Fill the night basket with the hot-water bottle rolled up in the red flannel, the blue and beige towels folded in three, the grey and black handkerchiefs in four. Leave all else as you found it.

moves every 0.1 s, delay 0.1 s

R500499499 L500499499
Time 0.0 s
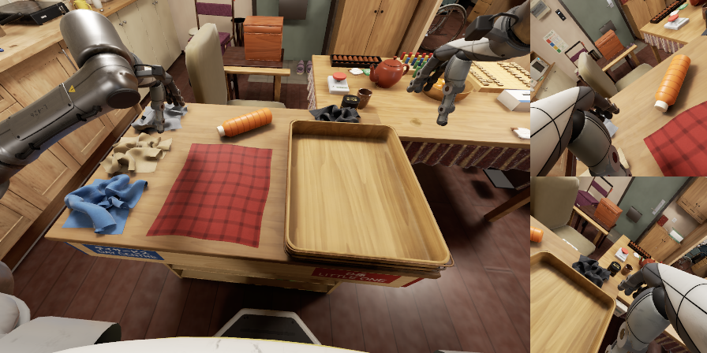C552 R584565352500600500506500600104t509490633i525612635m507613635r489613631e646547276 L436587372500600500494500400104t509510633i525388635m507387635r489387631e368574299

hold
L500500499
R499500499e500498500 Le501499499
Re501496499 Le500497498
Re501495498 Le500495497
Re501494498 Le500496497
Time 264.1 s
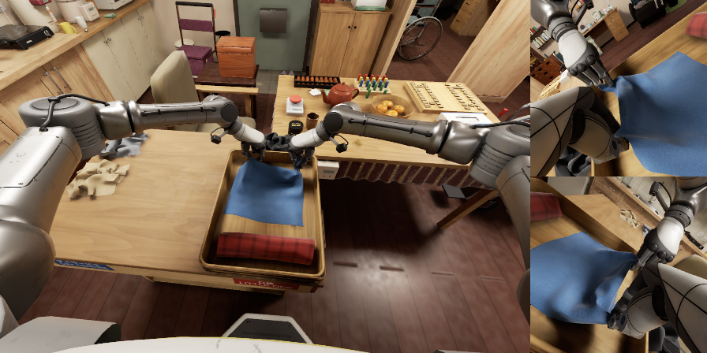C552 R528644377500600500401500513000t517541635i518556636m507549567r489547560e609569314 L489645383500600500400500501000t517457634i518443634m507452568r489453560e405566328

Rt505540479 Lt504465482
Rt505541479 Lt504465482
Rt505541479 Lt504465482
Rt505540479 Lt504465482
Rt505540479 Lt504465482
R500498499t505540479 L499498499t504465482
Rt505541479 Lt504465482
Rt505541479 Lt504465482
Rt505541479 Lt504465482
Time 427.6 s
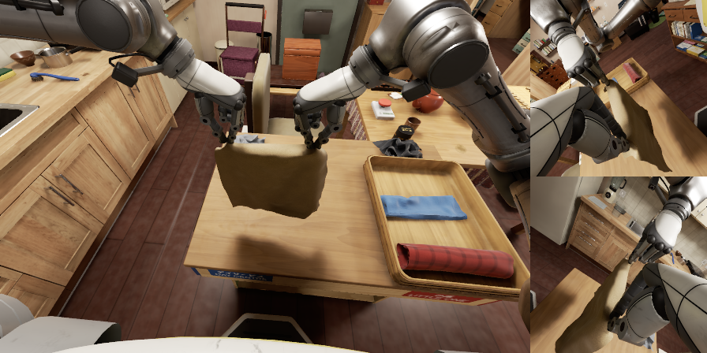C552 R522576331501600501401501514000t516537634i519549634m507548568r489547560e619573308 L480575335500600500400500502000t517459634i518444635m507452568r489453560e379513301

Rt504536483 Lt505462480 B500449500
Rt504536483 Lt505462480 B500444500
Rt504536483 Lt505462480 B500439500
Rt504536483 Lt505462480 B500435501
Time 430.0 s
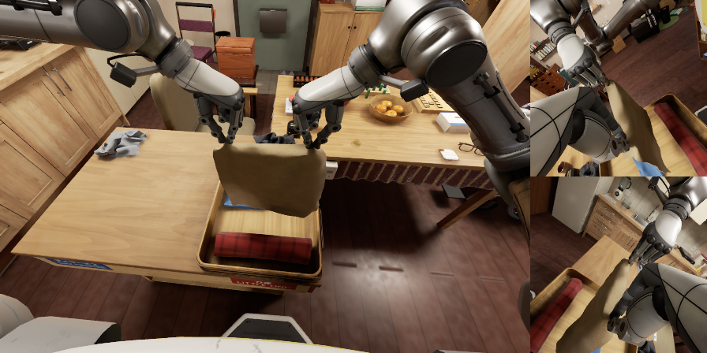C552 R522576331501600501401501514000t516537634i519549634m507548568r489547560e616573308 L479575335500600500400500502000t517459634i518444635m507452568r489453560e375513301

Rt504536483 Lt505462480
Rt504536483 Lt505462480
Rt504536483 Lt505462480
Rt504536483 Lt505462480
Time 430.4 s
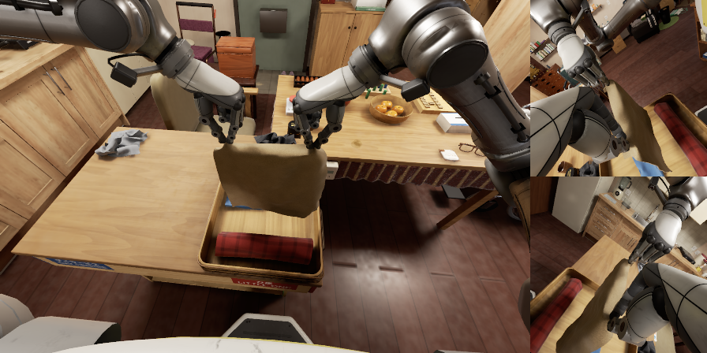C552 R522576331501600501401501514000t516537634i519549634m507548568r489547560e616573308 L479575335500600500400500502000t517459634i518444635m507452568r489453560e375513301

Rt504536483 Lt505462480
Rt504536483 Lt505462480
Rt504536483 Lt505462480
Rt504536483 Lt505462480
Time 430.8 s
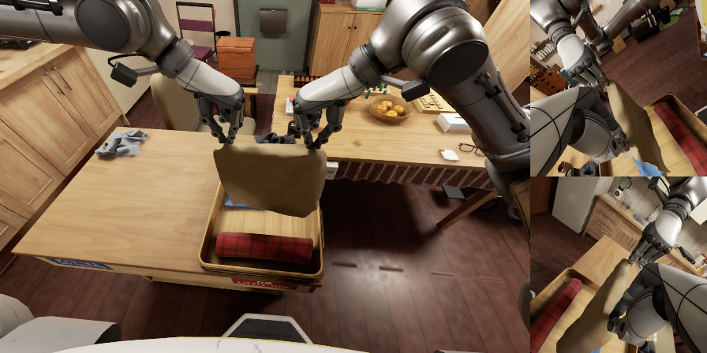C552 R522576331501600501401501514000t516537634i519549634m507548568r489547560e616573308 L479575335500600500400500502000t517459634i518444635m507452568r489453560e376513301

Rt504536483 Lt505462480
Rt504536483 Lt505462480
Rt504536483 Lt505462480
Rt504536483 Lt505462480
R500501498t504536483 L500500497t505462480
R501503497500499500500t504536483 L501502495t505462480
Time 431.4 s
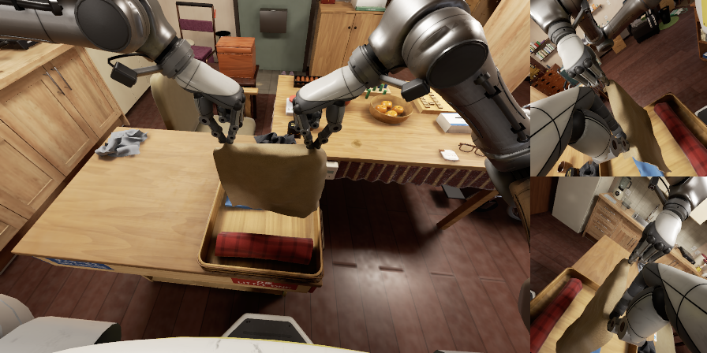C552 R522576331501600501401501514000t516537634i519549634m507548568r489547560e616573308 L479575334500600500400500502000t517459634i518444635m507452568r489453560e375513301

R501505495t504536483 L501504493t505462480
R501507494500499500500t504536483 L501505492500499500500t505462480
R501509493500498500500t504536483 L501506491t505462480
R501511493500498501500t504536483 L501507489t505462480
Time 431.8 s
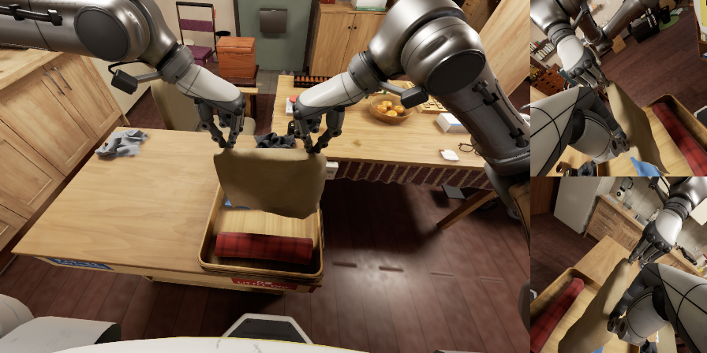C552 R522579329501600500401501512000t516537634i519549634m507548568r489547560e617576307 L479578332500600500400500502000t517459634i518444635m507452568r489453560e375513301

R501512494500498501500t504536483 L500509490t505462480
R501512494t504536483 L500510491500499500500t505462480
R501513494t504536483 L501510492t505462480
R501513494t504536483 L501510493t505462480
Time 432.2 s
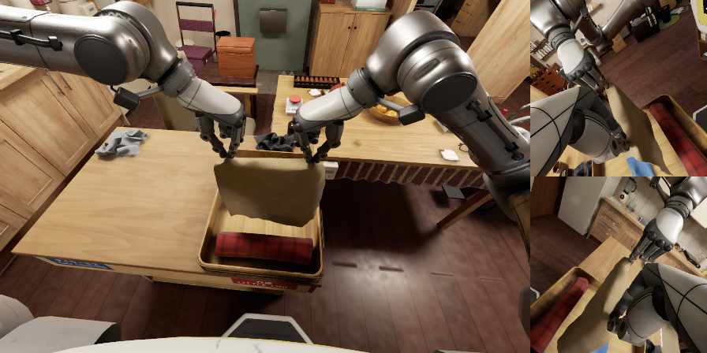C552 R522584327500600500400500510000t516537634i519549634m507548568r489547560e618580304 L480582328500600500400500501000t517459634i518444635m507452568r489453560e374515301

R501513495t504536483 L501511494t505462480
R501513495t504536483 L501512495t505462480
R501513495t504536483 L500512496t505462480
R500513496t504536483 L500512496t505462480
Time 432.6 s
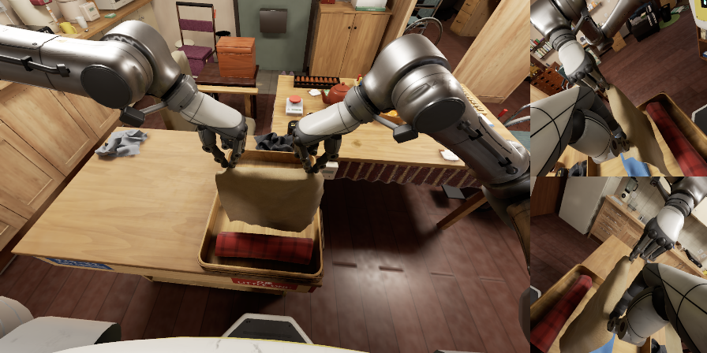C552 R523590325500600500400500510000t516537634i519549634m507548568r489547560e620584301 L480587326500600500400500501000t517459634i518444635m507452568r489453560e374517302

R500513497t504536483 L501512496t505462480e502504504
R500513497t504536483 L501512497t505462480e502503504
R500512499t504536483 L500511499t505462480
R498512502t504536483 L498511503t505462480
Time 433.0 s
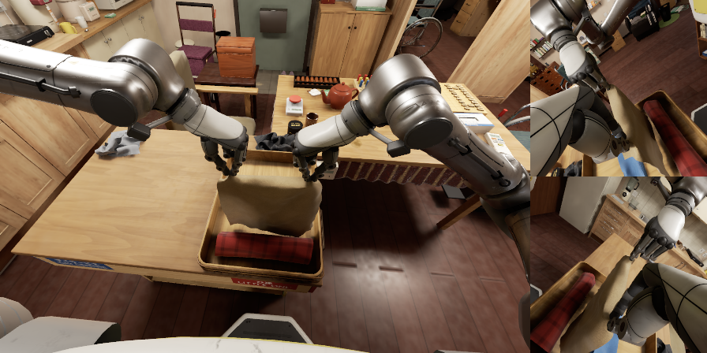C552 R523596325500600500400500510000t516537634i519549634m507548568r489547560e620588299 L480592325500600500400500501000t517459634i518444635m507452568r489453560e374519303

R497511506t504536483 L496510506t505462480
R496509509t504536483 L495509508t505462480
R496508510t504536483 L496508509t505462480
R497507509t504536483 L497508510t505462480
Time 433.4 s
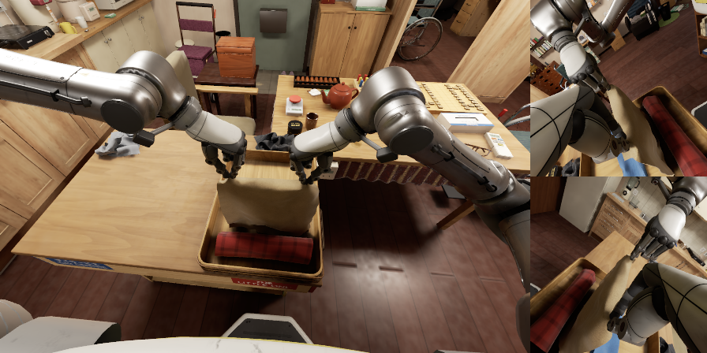C552 R521601328500600500400500510000t516537634i519549634m507548568r489547560e618591299 L478597329500600500400500501000t517459634i518444635m507452568r489453560e374522304

R498508509t504536483 L498509509t505462480
R498508509t504536483 L498509509t505462480
R499508510500500500500t504536483 L499508509t505462480
R499508509t504536483 L499508509t505462480
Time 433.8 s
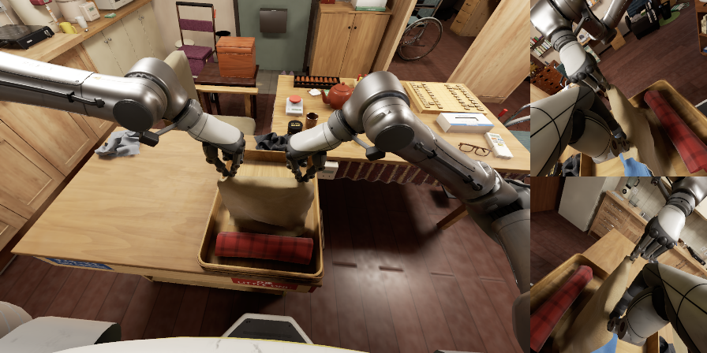C552 R520605332500600500400500510000t516537634i519549634m507548568r489547560e616592299 L477601333500600500400500501000t517459634i518444635m507452568r489453560e375524306

R499508509t504536483e494507500 L499508510t505462480
R500508509t504536483 L499507509t505462480
R500506508t504536483 L500506508t505462480
R500504506t504536483 L501504506t505462480
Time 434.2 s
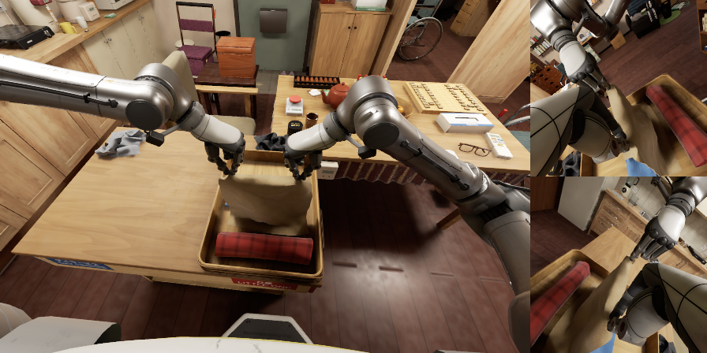C552 R520609337500600500400500510000t516537634i519549634m507548568r489547560e614595299 L477605338500600500400500501000t517459634i518444635m507452568r489453560e376527307

R501503505t504536483 L501503505t505462480
R501502503t504536483 L500502503t505462480
R500501501t504536483 Lt505462480
Rt504536483 Lt505462480
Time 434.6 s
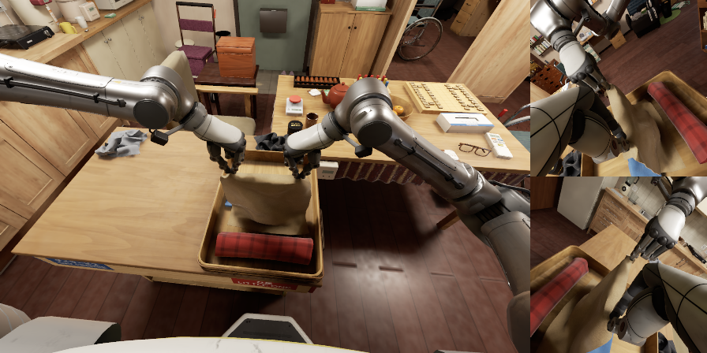C552 R520610339500600500400500510000t516537634i519549634m507548568r489547560e614595299 L477607340500600500400500501000t517459634i518444635m507452568r489453560e376528308

Rt504536483 Lt505462480
Rt504536483 L501499499t505462480
Rt504536483 Lt505462480
Rt504536483 Lt505462480
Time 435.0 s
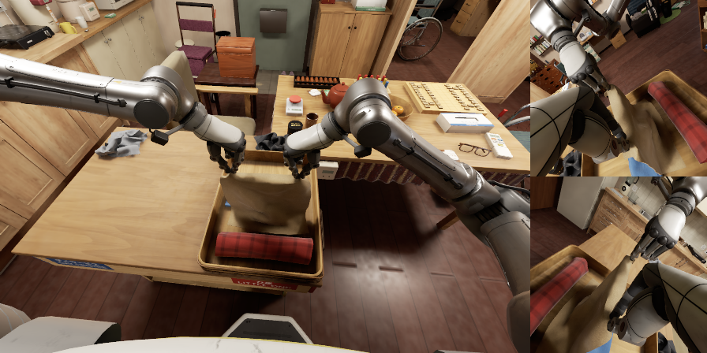C552 R520610339500600500400500510000t516537634i519549634m507548568r489547560e614595299 L477607340500600500400500501000t517459634i518444635m507452568r489453560e376528308

Rt504536483 Lt505462480
Rt504536483 Lt505462480
Rt504536483 Lt505462480
R501498498t504536483 L500498497t505462480
R500496496t504536483 L500496496t505462480
R500495494t504536483 L500493494t505462480
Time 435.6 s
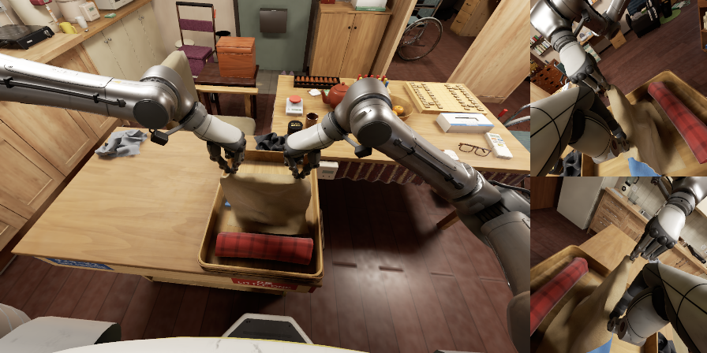C552 R520610339500600500400500510000t516537634i519549634m507548568r489547560e614595299 L477606340500600500400500501000t517459634i518444635m507452568r489453560e376527308

R500494493t504536483 L500492492t505462480
R500493492500499500500t504536483 L500491490t505462480
R500492491t504536483 L500490489t505462480
R500491490t504536483 L500489487500499500500t505462480e498491495
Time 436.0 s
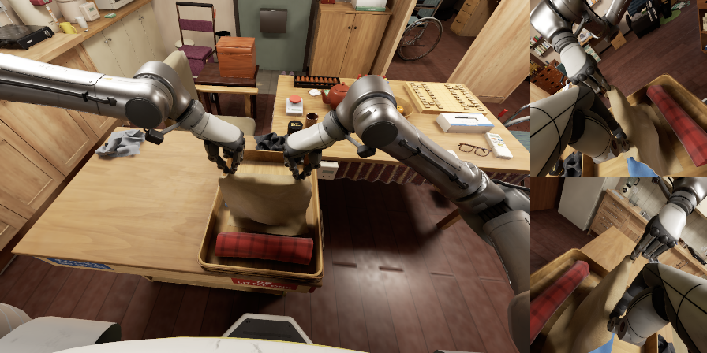C552 R520607336500600500400500509000t516537634i519549634m507548568r489547560e615594300 L477602336500600500400500501000t517459634i518444635m507452568r489453560e375525306

R500491490t504536483 L500489487t505462480
R500492490500499499500t504536483 L500490487500499500500t505462480
R500492490t504536483 L499491486t505462480
R499492491500498500500t504536483 L499492486500499500500t505462480
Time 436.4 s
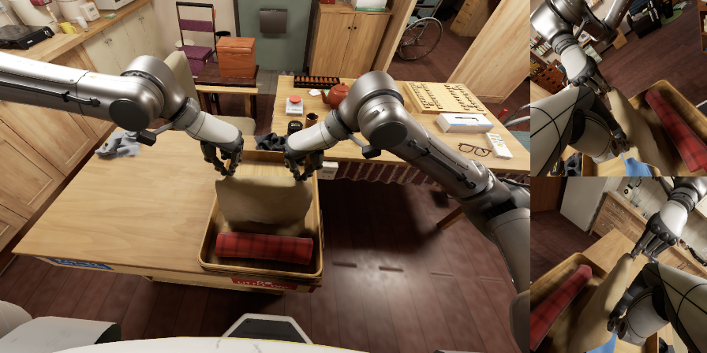C552 R519604332501600500400501508000t516537634i519549634m507548568r489547560e615592300 L477598331500600500400500499000t517459634i518444635m507452568r489453560e373522303

R499492491t504536483 L500492486500499500500t505462480
R499493492500498500500t504536483 L503494486t505462480e509473497
R500495494t504536483 L501496489499499500500t505462480e523444495
R501496495t504536483 L504497488498501500500t505462480e541427496
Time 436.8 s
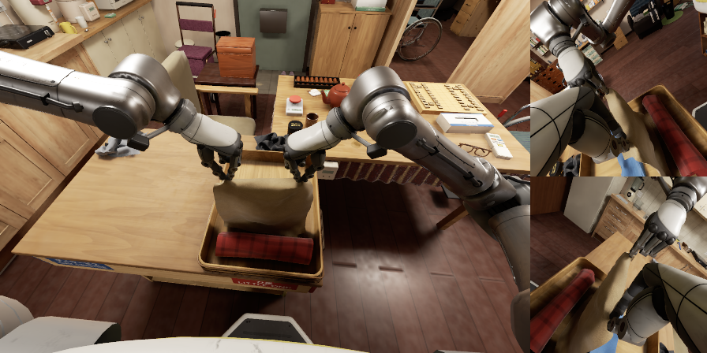C552 R519601329501600500400501505000t516537634i519549634m507548568r489547560e616591301 L477596326500600500400500498000t517459634i518444635m507452568r489453560e377510300

R501497494499499500500t504536483 L502497489499500500500t505462480e558418493
R500496494t504536483 L496494494501497501500t505462480e558427487
R499494492500498501500t504536483 L494493493502496501500t505462480e545450486
R497498494t504536483 L496499494501497501500t505462480e528476495
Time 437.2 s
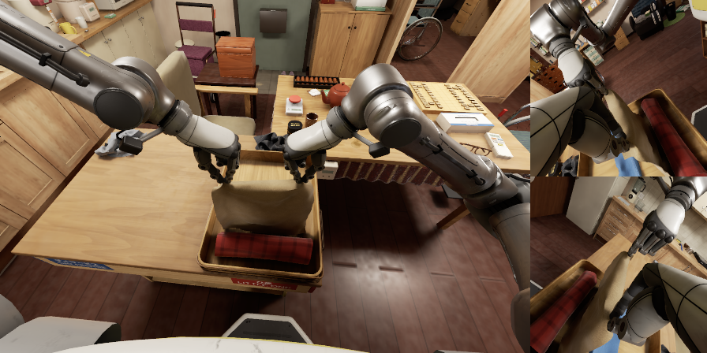C552 R518599327500600500400500503000t516537634i519549634m507548568r489547560e615590302 L476594322501600500400501495000t517459634i518444635m507452568r489453560e397480295

R497505500t504536483 L496507499t505462480
R498509504t504536483 L497512505t505462480
R499510506500501499500t504536483 L499513508500501501500t505462480
R500510506t504536483 L500512508t505462480
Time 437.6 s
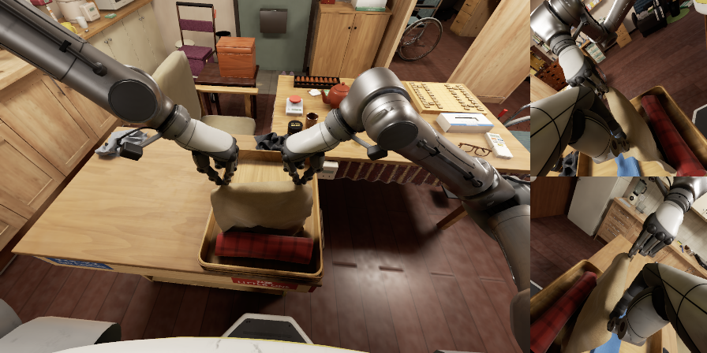C552 R518603328500600499400500503000t516537634i519549634m507548568r489547560e615592301 L475598324500600500400500495000t517459634i518444635m507452568r489453560e402480298

R501509506501501500500t504536483 L501510508500501501500t505462480
R501508507t504536483 L501509509t505462480
R501508508t504536483 L500509509500501500500t505462480
R501507510500501500500t504536483 L500508510t505462480
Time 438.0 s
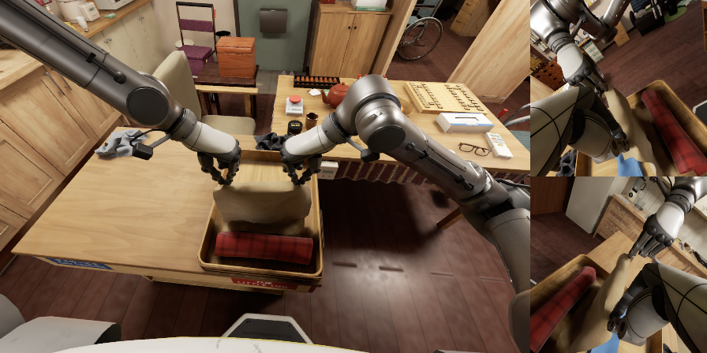C552 R518607332500600500400500504000t516537634i519549634m507548568r489547560e614594300 L475603329499600500400499496000t517459634i518444635m507452568r489453560e402485303

R501506510t504536483 L500507511t505462480
R501505508t504536483 L501505510t505462480
R501504506t504536483 L501504508500501500500t505462480
R501503505t504536483 L500502506t505462480
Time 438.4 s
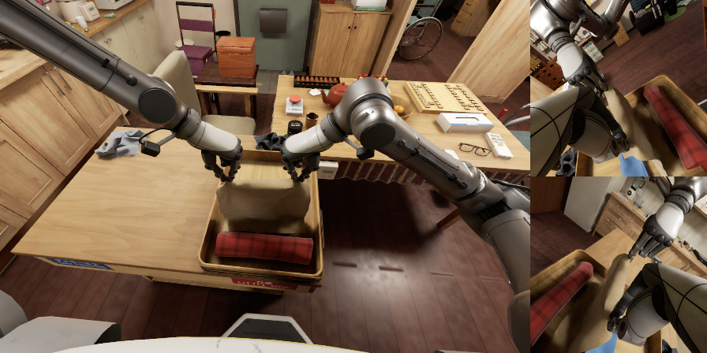C552 R519609336500600500400500505000t516537634i519549634m507548568r489547560e614594300 L476606333499600499400499497000t517459634i518444635m507452568r489453560e401489306

R500502504501501500500t504536483 L500501504t505462480
R500501502t504536483 L500500502t505462480
Rt504536483 Lt505462480
R500499499500500500500t504536483 L500499499501500500500t505462480
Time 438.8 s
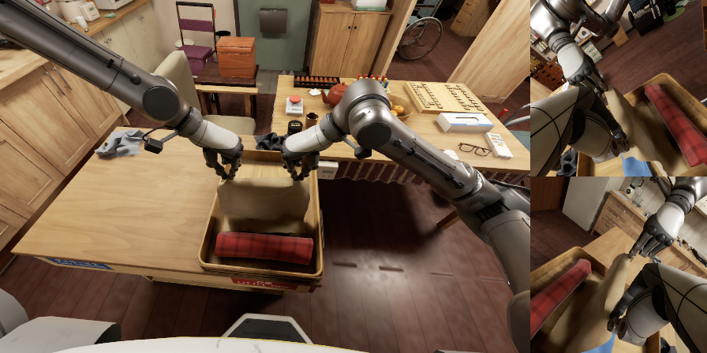C552 R519610337500600500400500506000t516537634i519549634m507548568r489547560e614595300 L476606335500600499400500497000t517459634i518444635m507452568r489453560e400491307

Rt504536483 Lt505462480
Rt504536483 Lt505462480
Rt504536483 Lt505462480
Rt504536483 Lt505462480
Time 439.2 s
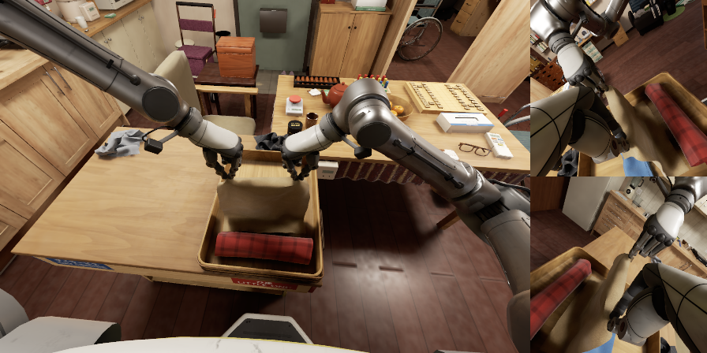C552 R519610337500600500400500506000t516537634i519549634m507548568r489547560e614595300 L476606335500600500400500497000t517459634i518444635m507452568r489453560e400490307

Rt504536483 Lt505462480
Rt504536483 Lt505462480
Rt504536483 Lt505462480
Rt504536483 Lt505462480
R500500500t504536483 L501501500t505462480
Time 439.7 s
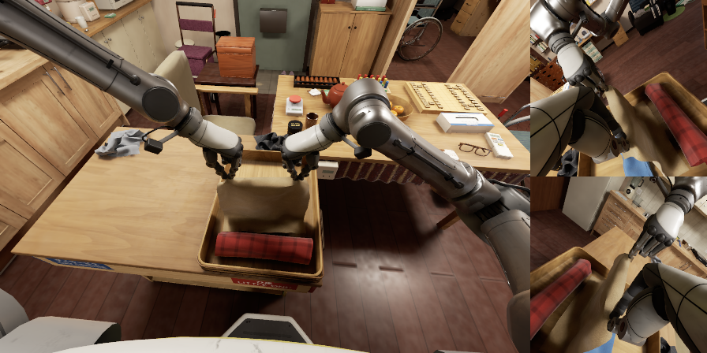C552 R519610337500600500400500506000t516537634i519549634m507548568r489547560e614595300 L476606335500600500400500497000t517459634i518444635m507452568r489453560e400490307

R501501502t504536483 L501502503t505462480
R501502505t504536483 L501503506500500499500t505462480
R502504507t504536483 L501504508t505462480
R502505508t504536483 L501506510t505462480
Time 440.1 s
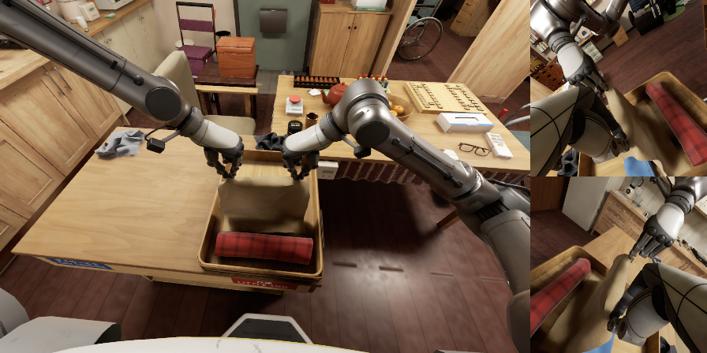C552 R519611339500600500400500506000t516537634i519549634m507548568r489547560e613595300 L476607337500600500400500497000t517459634i518444635m507452568r489453560e399494309

R502507508t504536483 L502507511t505462480
R502508509t504536483 L503509511t505462480
R502509508t504536483 L503510511t505462480
R502509508t504536483 L502511511t505462480
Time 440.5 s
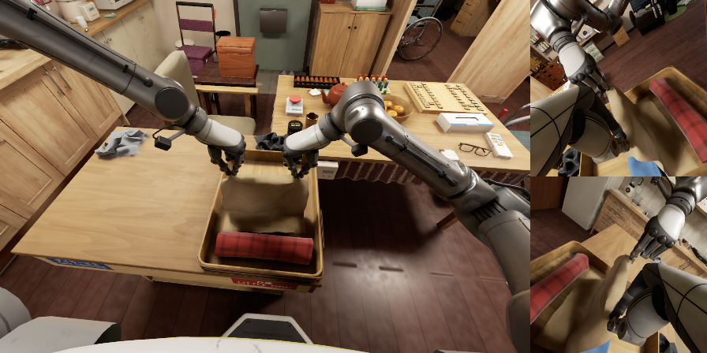C552 R520615343500600500400500506000t516537634i519549634m507548568r489547560e613596300 L477611342500600500400500497000t517459634i518444635m507452568r489453560e399499313

R502510508500501500500t504536483 L502511510t505462480
R502511507t504536483e495508498 L502511509500501500500t505462480
R502512505500501500500t504536483 L501513506t505462480
R501512500t504536483 L501513500t505462480
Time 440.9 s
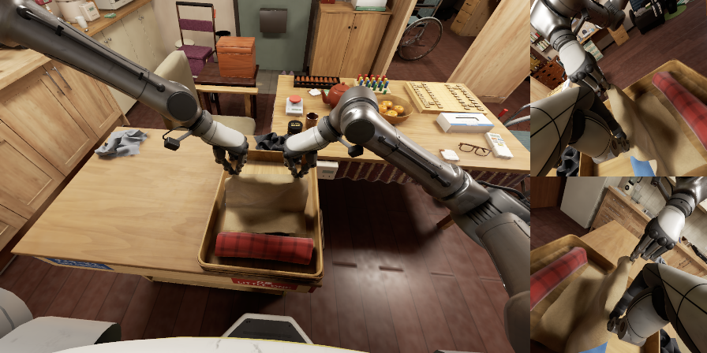C552 R521620347500600499400500507000t516537634i519549634m507548568r489547560e611599299 L478617347500600499400500498000t517459634i518444635m507452568r489453560e400506317

R500512493501501500500t504536483 L500512494501501500500t505462480
R500511488t504536483 L500510489t505462480
R500509486t504536483 L500509486t505462480
R500509485t504536483 L500509485t505462480
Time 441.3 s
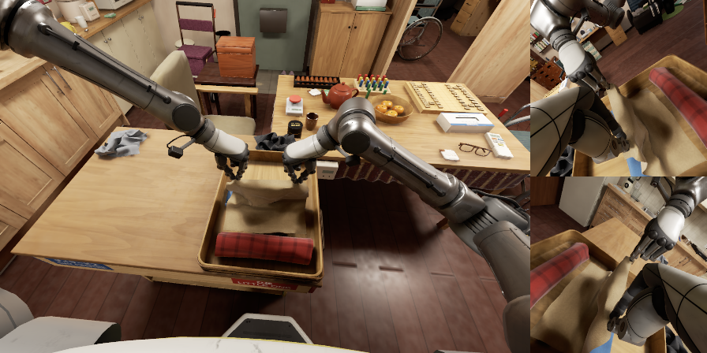C552 R521625344500600500400500508000t516537634i519549634m507548568r489547560e613602295 L478622345500600500400500499000t517459634i518444635m507452568r489453560e403505319

R499509486t504536483 L500509486t505462480
R499510486t504536483 L499510486t505462480
R499509486t504536483 L499510486t505462480
R499510486t504536483 L499510485t505462480
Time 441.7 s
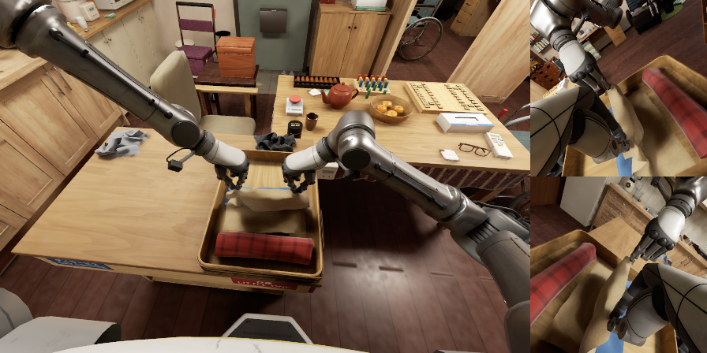C552 R520630338500600500400500508000t516537634i519549634m507548568r489547560e614606291 L478627339500600500400500499000t517459634i518444635m507452568r489453560e410503320

R499509486t504536483 L499509486t505462480
R500509487t504536483 L499509486t505462480
R499508487t504536483 L499509487t505462480
R499507489t504536483 L500508489t505462480e505506505
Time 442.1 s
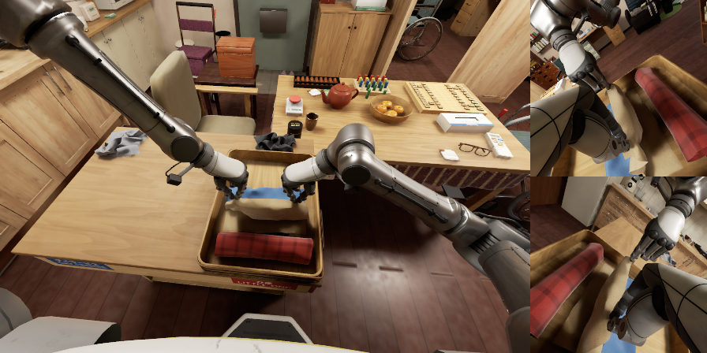C552 R520634333500600500400500508000t516537634i519549634m507548568r489547560e615609287 L477631334500600500400500499000t517459634i518444635m507452568r489453560e416502323

R499506490t504536483 L500506490t505462480e503506504
R499504492t504536483 L499504492t505462480e503504503
R500502495t504536483 L499503494t505462480e503503503
R500501497t504536483 L500501496t505462480e501503502
